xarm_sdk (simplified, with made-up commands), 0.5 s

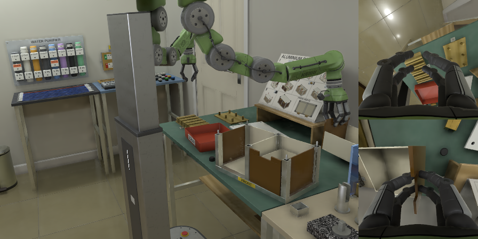R 595 -437 144, 0 -16 -99, 3 99 -16, 0, tips 18 -8 146, 18 7 145, -18 7 144, -18 -8 146. L 409 443 235, 0 0 -100, 84 -54 0, 18, tips 18 17 146, 18 -17 146, -18 -17 146, -18 17 147. Base. Camera -591 -1291 621, 44 84 -30, 87 -48 -6
right.set_servo_cartesian([595.0, -437.3, 144.4, -171.1, 0.1, 178.1])
right.set_gripper_position(0)
right.move_thumb(18.4, -8.1, 145.7)
right.move_index(18.4, 6.6, 144.8)
right.move_middle(-18.4, 6.5, 144.5)
right.move_ring(-18.4, -8.2, 145.8)
left.set_servo_cartesian([408.9, 443.4, 235.4, -179.8, -0.2, 57.6])
left.set_gripper_position(120)
left.move_thumb(18.5, 16.6, 146.1)
left.move_index(18.4, -17.2, 146.5)
left.move_middle(-18.4, -16.7, 146.4)
left.move_ring(-18.4, 16.8, 146.6)
base.move(0.0, 0.0, 0.0)

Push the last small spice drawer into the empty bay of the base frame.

right.set_servo_cartesian([556.2, -447.7, 209.3, -174.4, -0.4, 209.5])
right.move_thumb(18.4, 24.8, 122.7)
right.move_index(18.4, -35.2, 112.0)
right.move_middle(-18.4, -34.3, 112.6)
right.move_ring(-18.4, 35.8, 108.9)
left.set_servo_cartesian([408.6, 443.5, 235.4, -179.9, -0.2, 57.6])
left.set_gripper_position(124)
left.move_thumb(18.4, 16.7, 146.1)
left.move_index(18.4, -17.1, 146.5)
left.move_middle(-18.4, -16.6, 146.5)
left.move_ring(-18.4, 16.2, 146.2)
base.move(0.2, -0.1, 0.0)
